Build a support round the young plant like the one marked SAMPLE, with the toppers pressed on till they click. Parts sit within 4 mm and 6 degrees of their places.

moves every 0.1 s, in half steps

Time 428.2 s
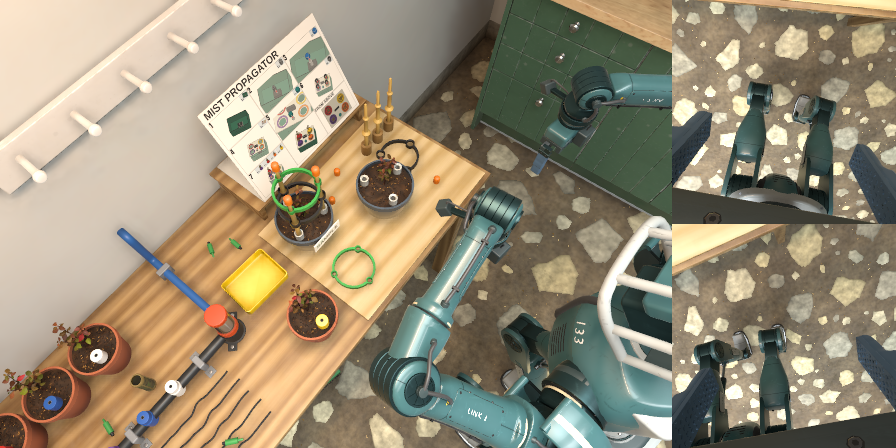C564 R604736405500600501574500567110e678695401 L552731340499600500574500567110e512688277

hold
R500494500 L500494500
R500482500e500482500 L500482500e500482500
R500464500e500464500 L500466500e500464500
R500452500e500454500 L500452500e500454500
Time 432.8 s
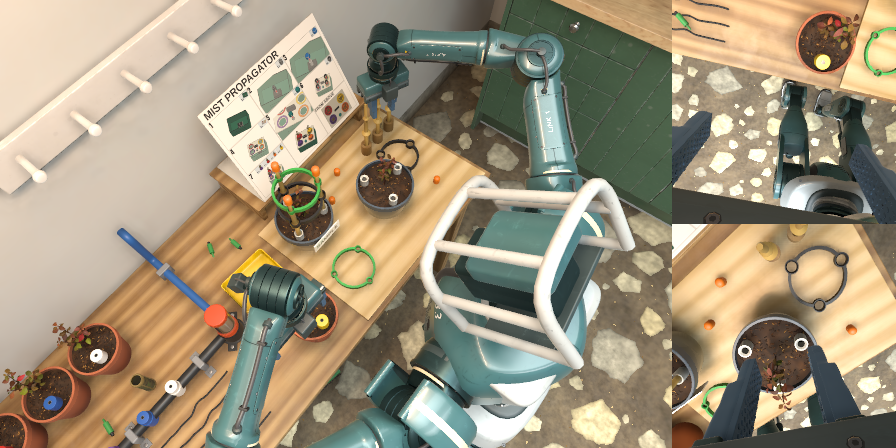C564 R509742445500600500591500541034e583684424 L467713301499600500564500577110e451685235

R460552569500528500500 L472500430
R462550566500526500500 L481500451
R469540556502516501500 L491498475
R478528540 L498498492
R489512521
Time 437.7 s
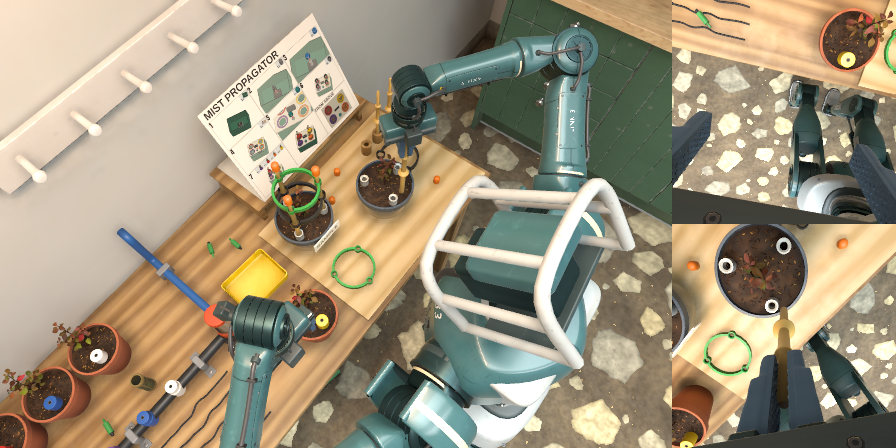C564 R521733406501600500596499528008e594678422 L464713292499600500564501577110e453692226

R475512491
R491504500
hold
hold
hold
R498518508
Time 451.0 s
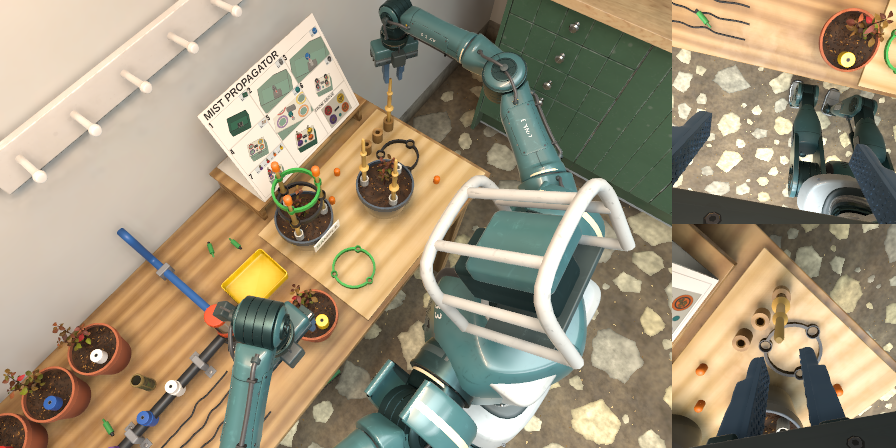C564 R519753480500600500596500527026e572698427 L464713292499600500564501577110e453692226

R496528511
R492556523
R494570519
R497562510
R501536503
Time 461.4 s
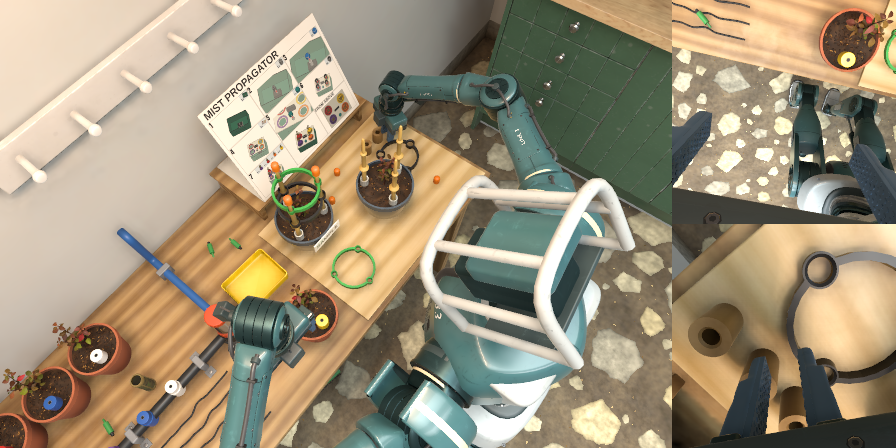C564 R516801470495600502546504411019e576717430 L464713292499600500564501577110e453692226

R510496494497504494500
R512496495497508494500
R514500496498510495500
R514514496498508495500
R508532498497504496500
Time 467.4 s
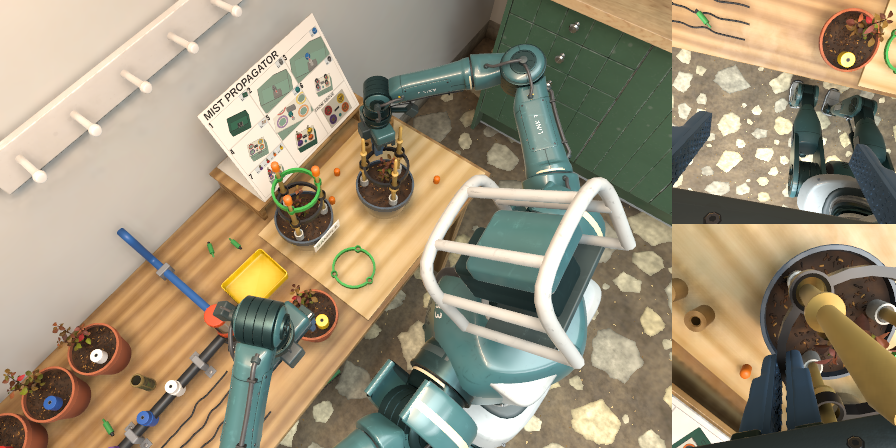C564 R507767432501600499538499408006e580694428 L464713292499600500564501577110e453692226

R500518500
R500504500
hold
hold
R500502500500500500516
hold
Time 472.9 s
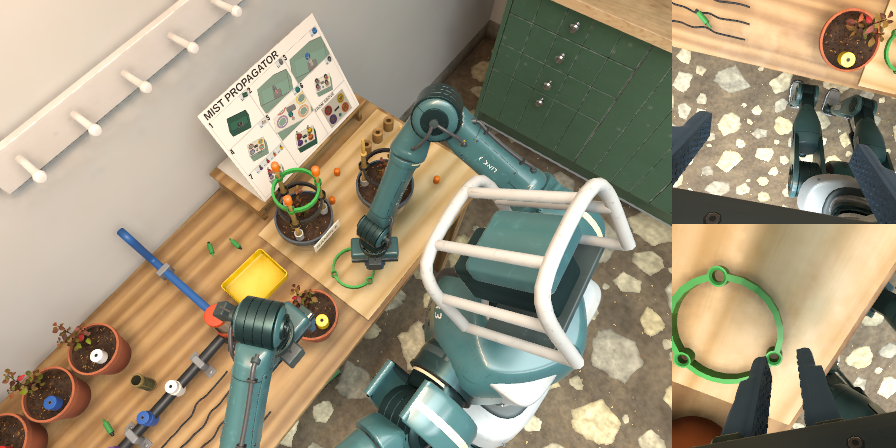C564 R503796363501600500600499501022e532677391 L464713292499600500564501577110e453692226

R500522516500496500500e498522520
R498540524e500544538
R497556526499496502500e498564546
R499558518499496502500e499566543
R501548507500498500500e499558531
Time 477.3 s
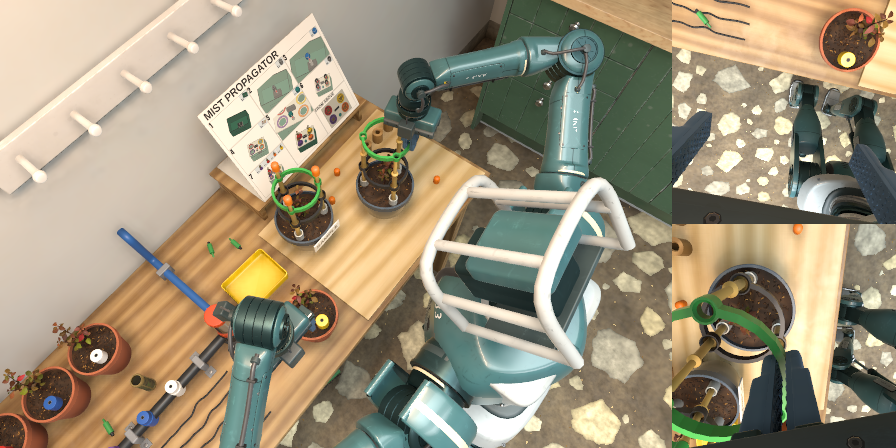C564 R525735413500600500591500458006e599681423 L464713292499600500564501577110e453692226

hold
R498502499
R498504499
R499514502500498500500
R499526502
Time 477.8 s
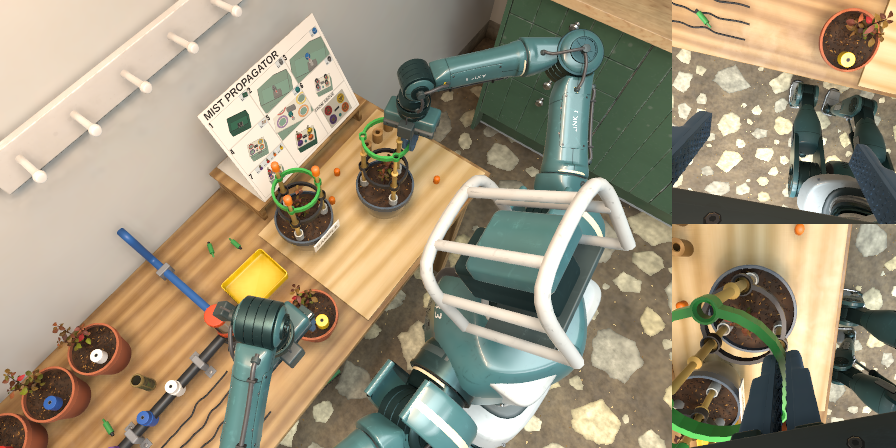C564 R525736414500600500591500459006e599681423 L464713292499600500564501577110e453692226

R499534502
R502538501
R500546500
R500550500
R500544500e497510505
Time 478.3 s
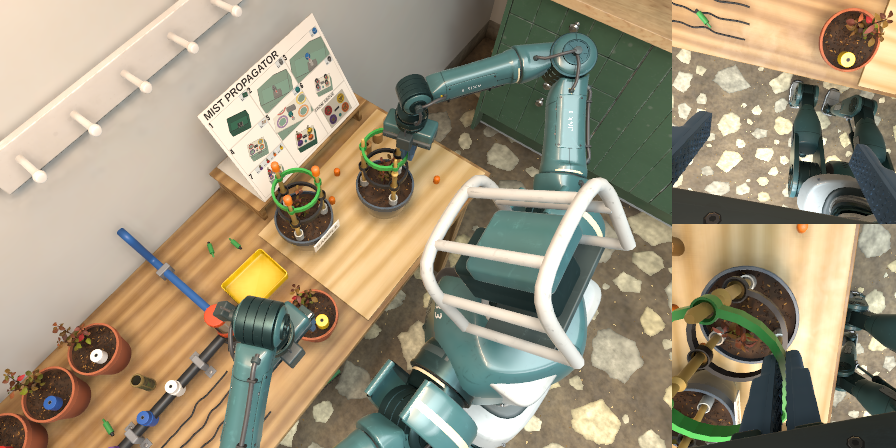C564 R524747414501600500591500459006e598686425 L464713292499600500564501577110e453692226

R500534500e501504503
R500518500
hold
hold
R500500500500498500516
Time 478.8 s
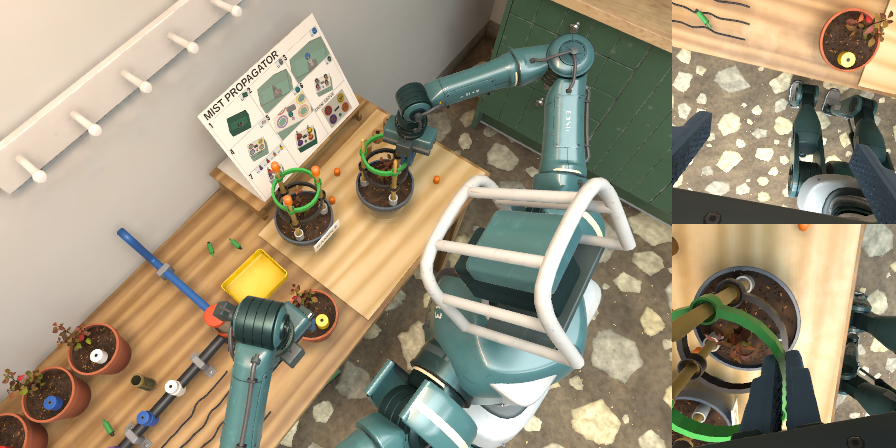C564 R524752414500600500591500459006e598686425 L464713292499600500564501577110e453692226

hold
hold
hold
hold
hold
R500480500500500500514
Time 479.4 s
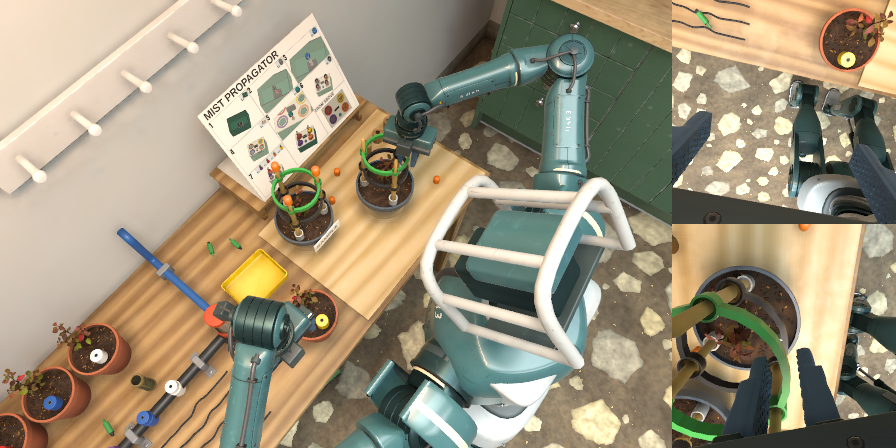C564 R524751414500600500592500460022e598686425 L464713292499600500564501577110e453692226

R505458503
R523450512500498500500
R546462525500494500500
R567498536498492499500
R576536541498490499500
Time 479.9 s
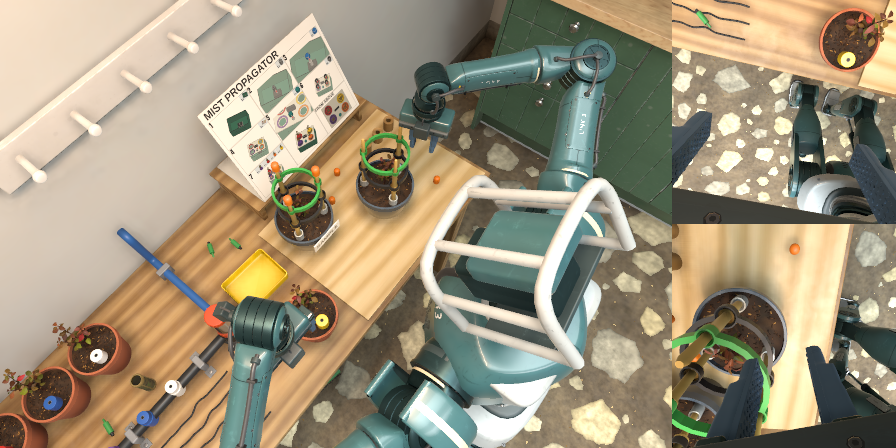C564 R536745420500600500593500464036e609689424 L464713292499600500564501577110e453692226

R566570538500490500500
R547590530500490500500e550572500
R533602523500490500500
R523606520500490500500
R516606516500490500500
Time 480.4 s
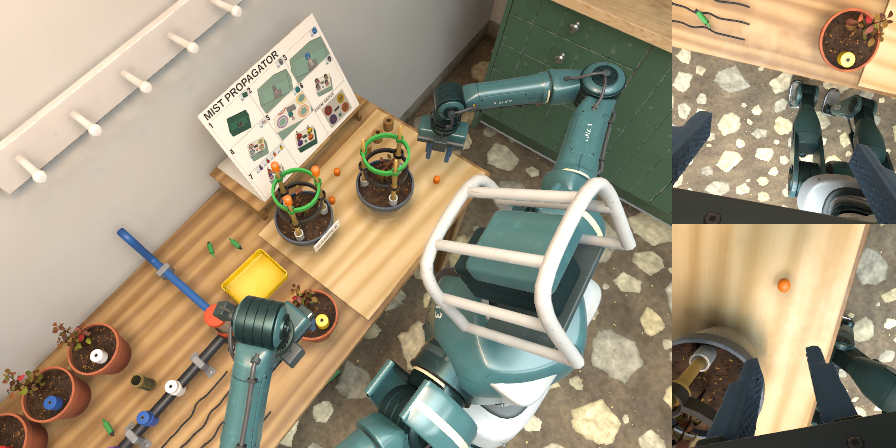C564 R546770427500600499596500473036e621705424 L464713292499600500564501577110e453692226

R515608515500492500500
R512606516502492501500e497534505
R510600515502492501500e490532506
R511582513
R508558511
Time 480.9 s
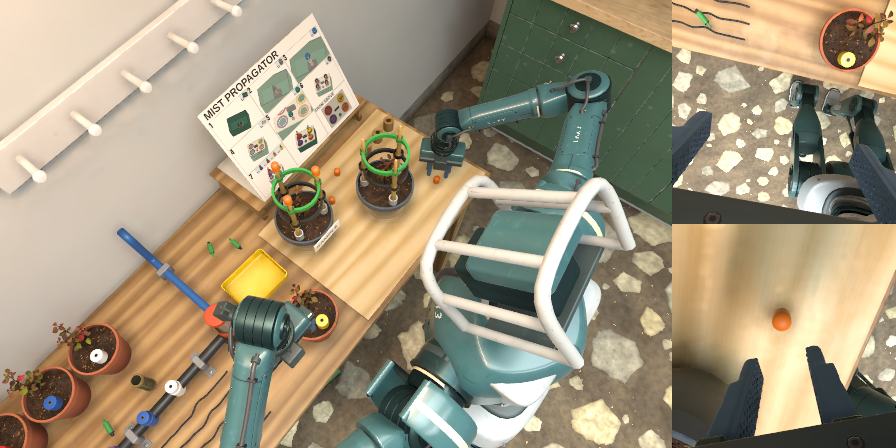C564 R549796431500600500598500479036e619712425 L464713292499600500564501577110e453692226

R505528507
hold
R500500500
hold
R500504500
R501524510500498500500
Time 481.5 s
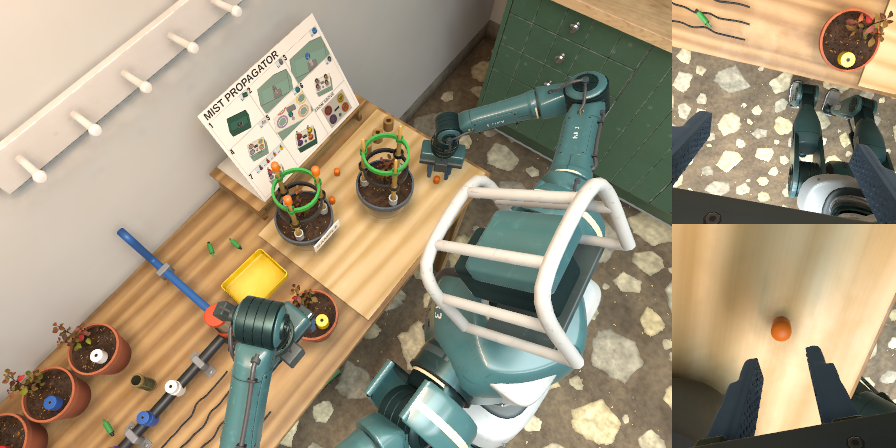C564 R550798432500600500598500479036e619713425 L464713292499600500564501577110e453692226

R506546519e488516505 Le499500502
R505556516e484520505
R502554508
R501532503
hold
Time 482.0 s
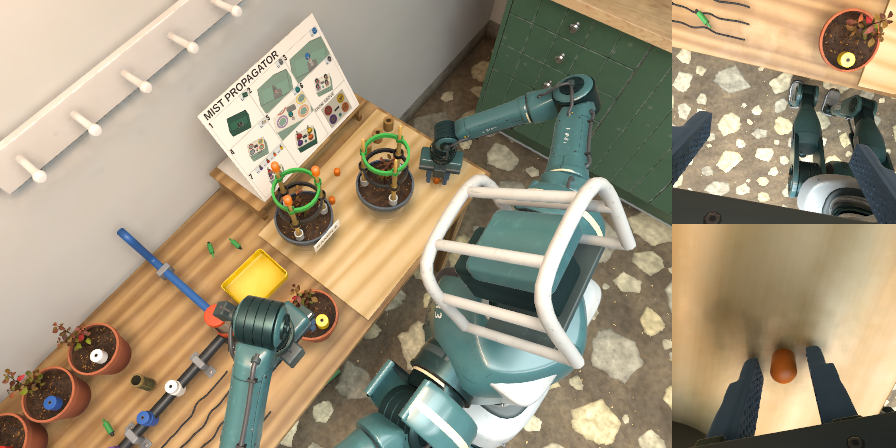C564 R550811435500600500598500480036e615717427 L464713292499600500564501577110e453692226

R500500500
hold
R500500500500500500464
hold
hold
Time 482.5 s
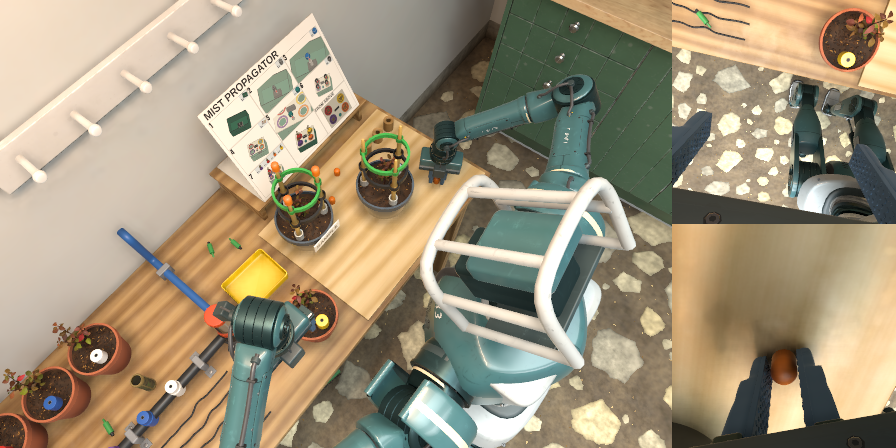C564 R550811435500600500598500480019e615717427 L464713292499600500564501577110e453692226

hold
hold
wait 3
R500482500
R500458500
R496434503
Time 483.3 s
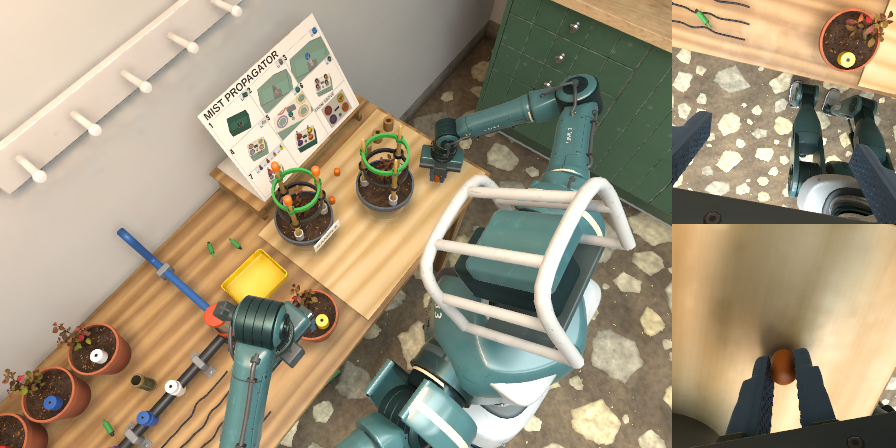C564 R551806435500600500598500479018e617716426 L464713292499600500564501577110e453692226

R494416503
R490402506
R487396507
R483394507
R477394508
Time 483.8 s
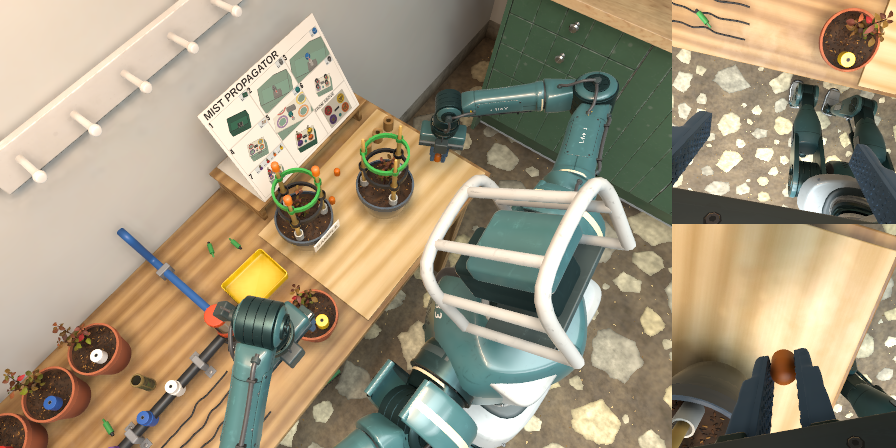C564 R548780436500600500598500479018e621712424 L464713292499600500564501577110e453692226

R475396509e481470506
R470396509
R467396507
R464398503
R458402498
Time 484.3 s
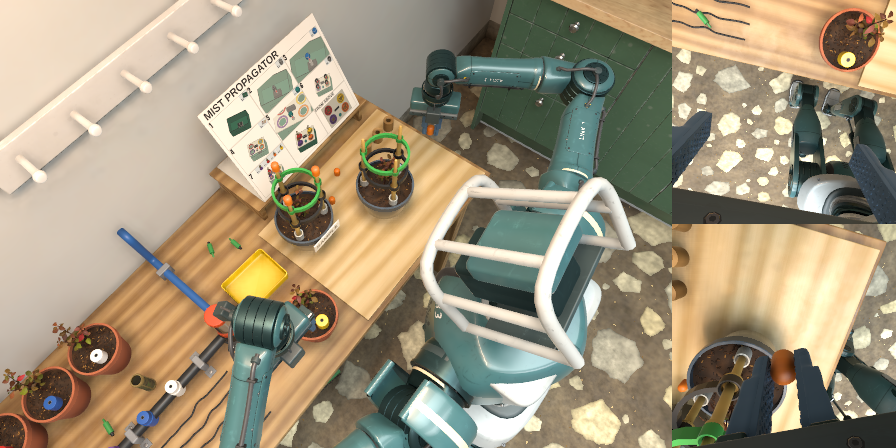C564 R540752438500600500598500479018e614704426 L464713292499600500564501577110e453692226

R450406491
R440420481e438454505
R431438472e433454502
R439470469e441466500
R454496472e459484500
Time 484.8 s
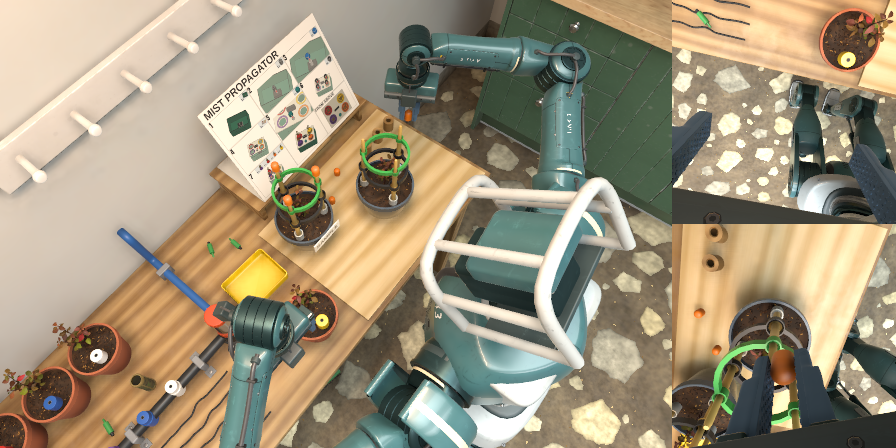C564 R524733432500600500598500479018e598693427 L464713292499600500564501577110e453692226

R476506485
R491502495
hold
hold
R502514501
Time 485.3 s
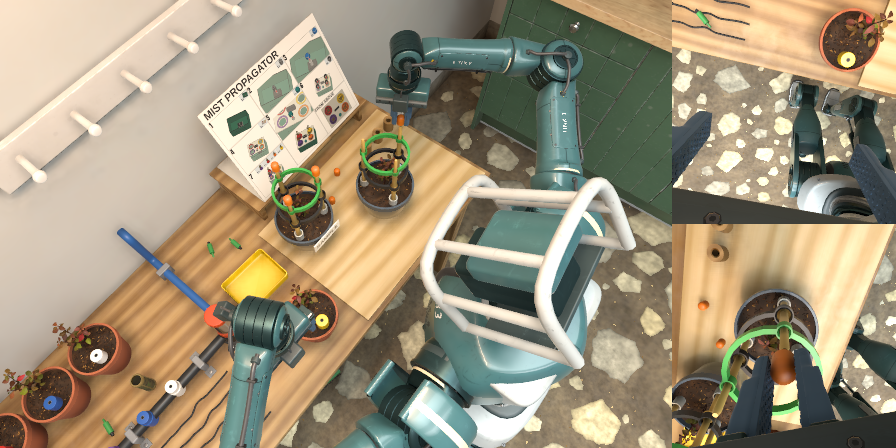C564 R521734430500600500598500479018e595692427 L464713292499600500564501577110e453692226

R504526502
R503530504
R500528500
R500532500
R500534500
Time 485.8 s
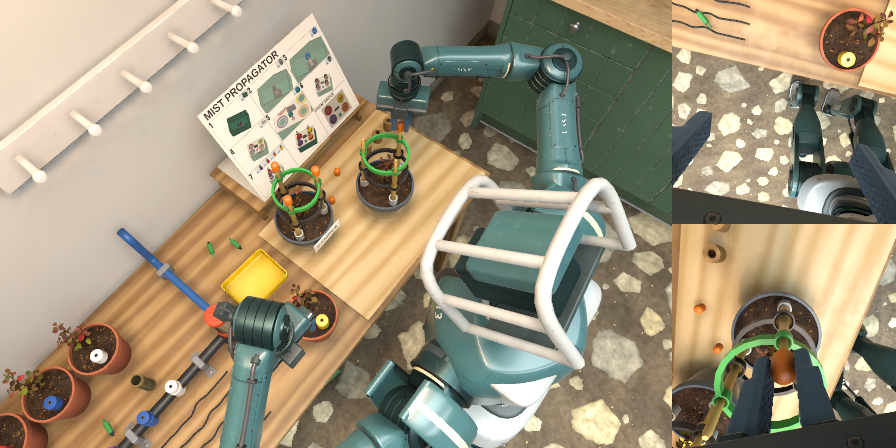C564 R521740430499600500598501479018e596695428 L464713292499600500564500577110e453692226

R502538501
R503540504
R503530504
R504514502
R504510502
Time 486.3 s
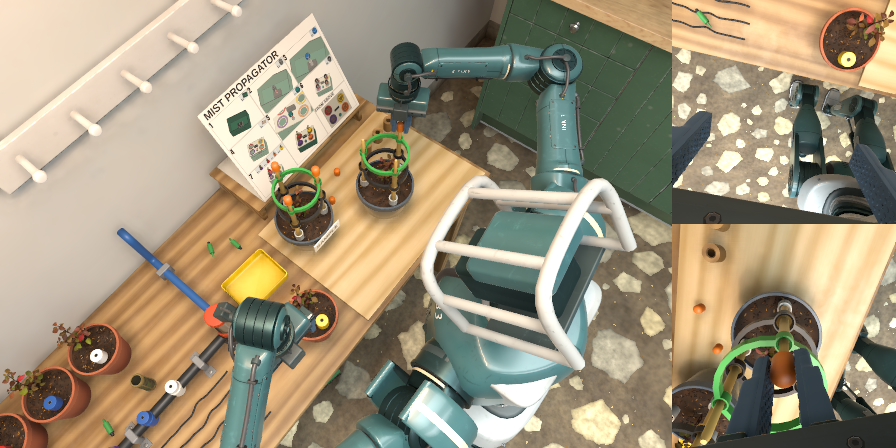C564 R521741430499600500598501479018e596696428 L464713292499600500564501577110e453692226

hold
hold
R502508501
R499502502500500500500
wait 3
R500500500
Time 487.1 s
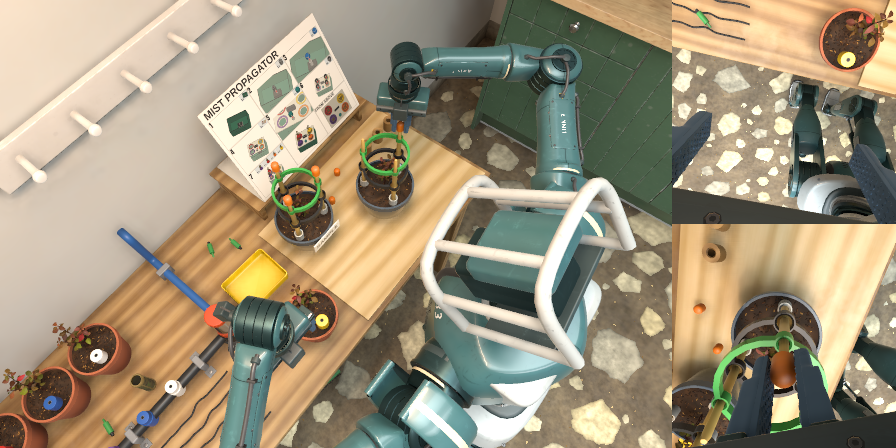C564 R521741430499600500598501479018e596696428 L464713292499600500564501577110e453692226

hold
hold
hold
R500500500500500500516
hold
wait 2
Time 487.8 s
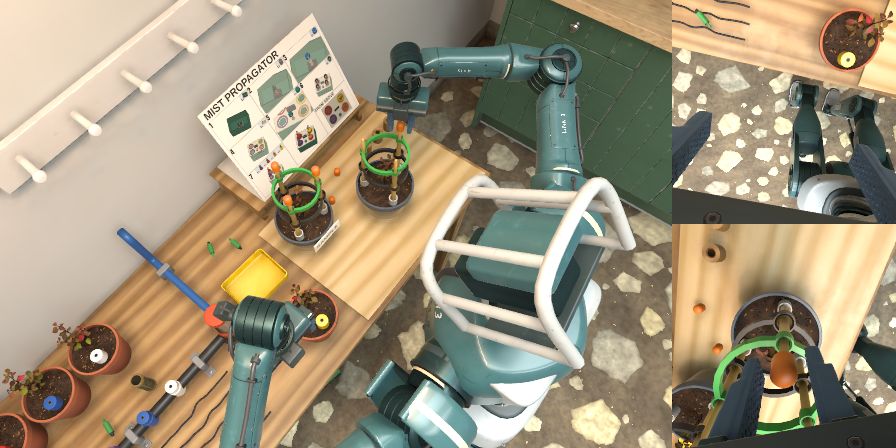C564 R521741430499600500598501479034e596696428 L464713292499600500564501577110e453692226

hold
hold
R502478501501500498500
R502456501
R500444500
R500446500
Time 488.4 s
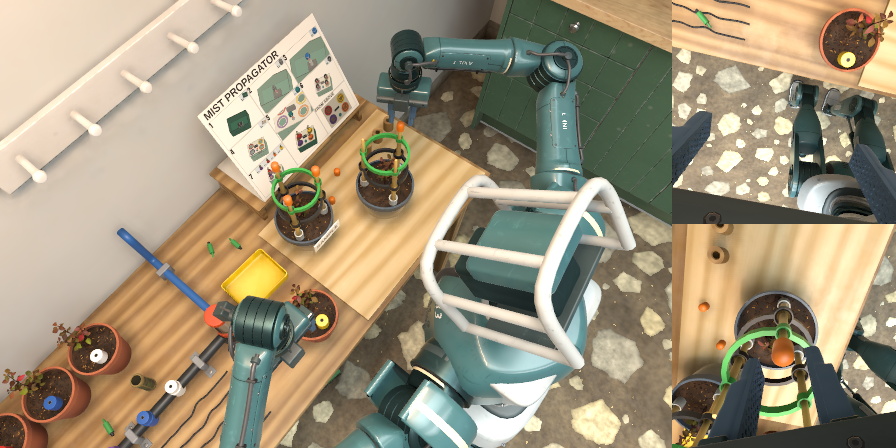C564 R521732430500600500598500479034e595693428 L464713292499600500564501577110e453692226

R500466500
hold
hold
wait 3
B503496500
B507489500
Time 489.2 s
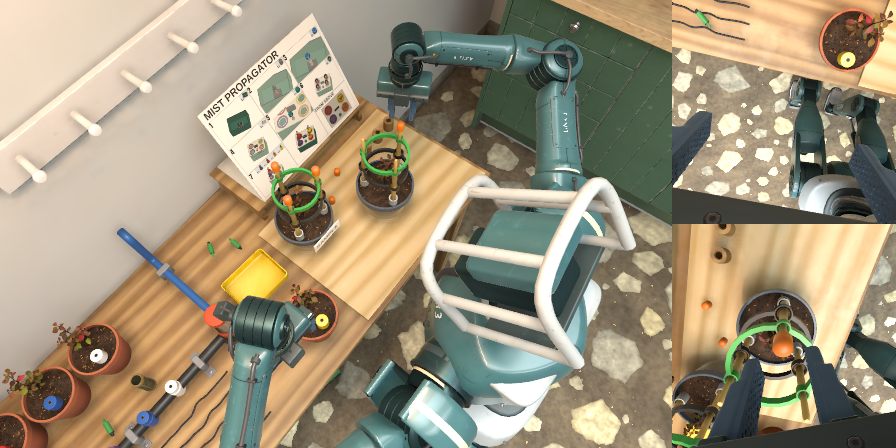C564 R521729431500600500598500479034e595692428 L464713292499600500564500577110e453692227

R501502503 B513482500
B517476500
B520471500
B522468500
B523467499
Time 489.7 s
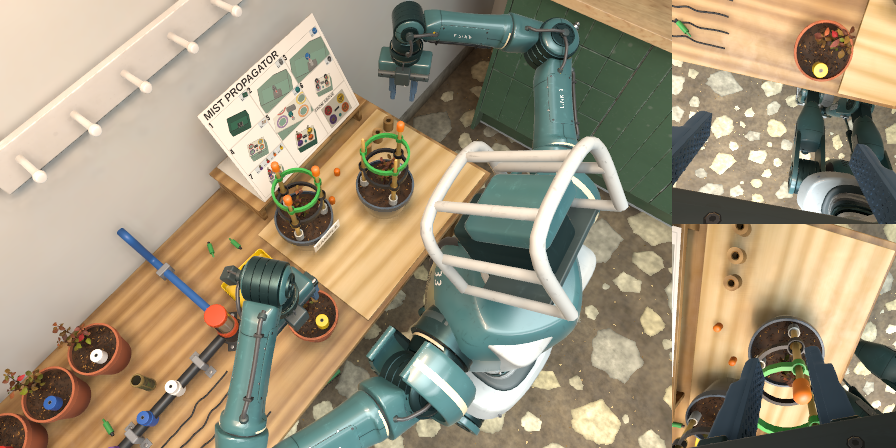C564 R523729447500600500598500479034e596692444 L465713309499600500564500577110e454692243

B522468499
B520470500
B517475500
B513481500
B508489500
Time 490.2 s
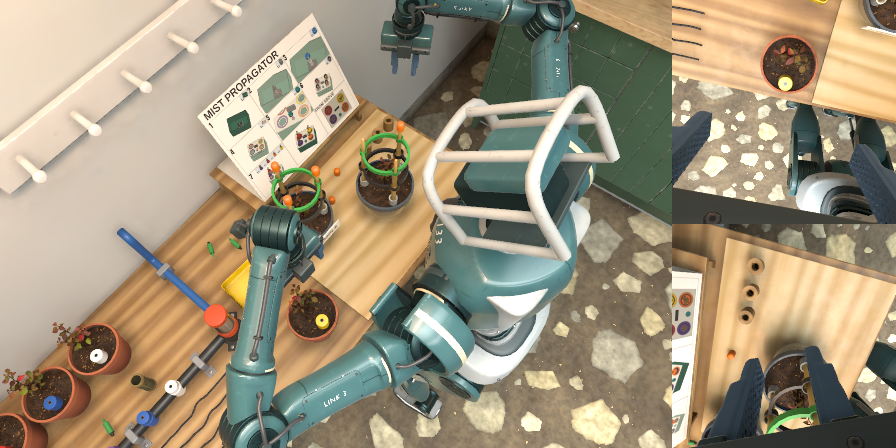C564 R525729465500600500598500479034e598692462 L467713327499600500564501577110e456692261

hold
hold
hold
hold
hold
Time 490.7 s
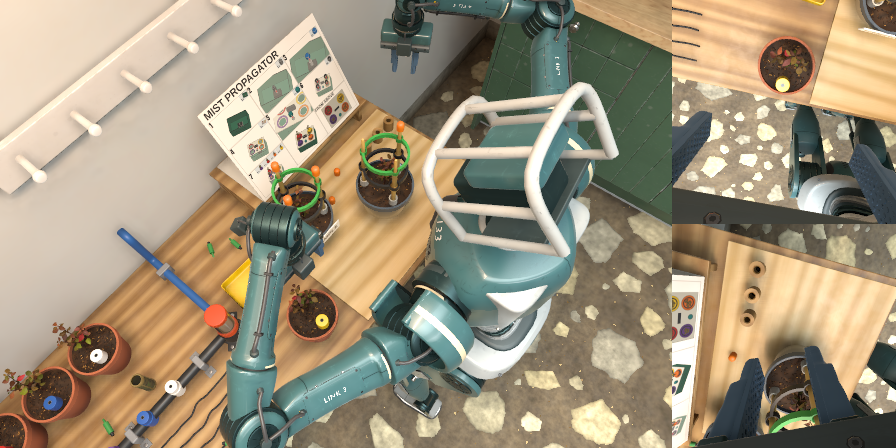C564 R525729466500600500598500479034e598692463 L467713328499600500564501577110e456692262

hold
hold
R484516487495500502500
R465534472487498502500
R448552458481498501500
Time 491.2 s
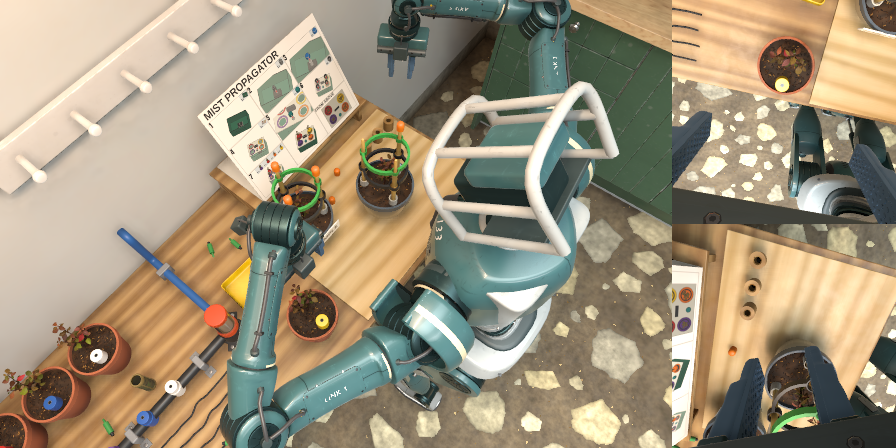C564 R521733463499600496598500480034e596693463 L467713328499600500564501577110e456692262

R436562449477498504500
R434570446475498505500
R434574446475498505500
R436578447475498505500e445532500
R438578446477496505500
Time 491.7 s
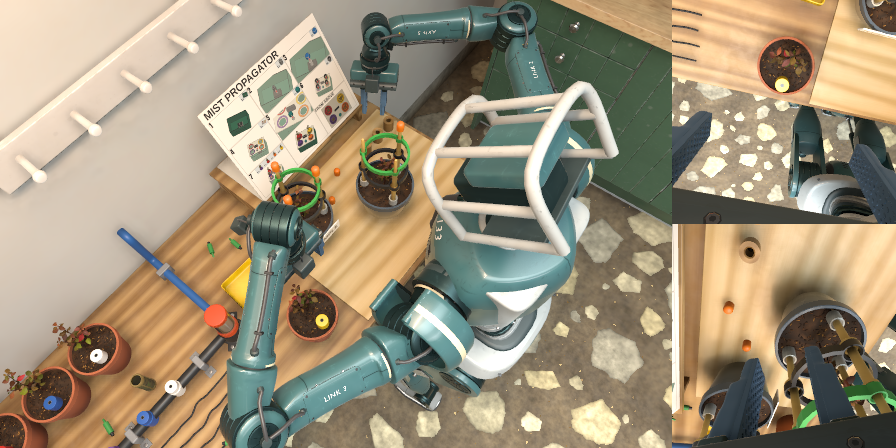C564 R504752449496596474598499482034e581701464 L467713328499600500564501577110e456692262

R440578447477496505500
R442578448474498506500
R443580446474498506500
R445580445475498505500
R446580444475498505500
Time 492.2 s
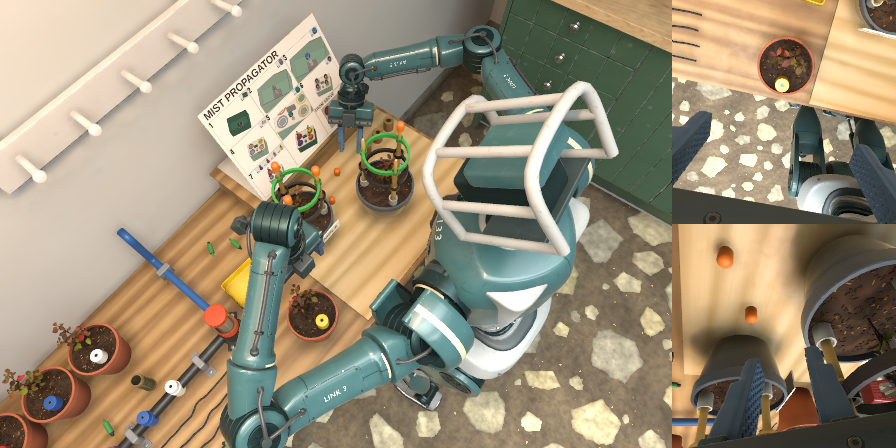C564 R488773435494587452599499485034e566715462 L467713328499600500564501577110e456692262

R447578442477498505500
R450576441479498505500
R455570441482498504500
R465558451487498502500
R476542464
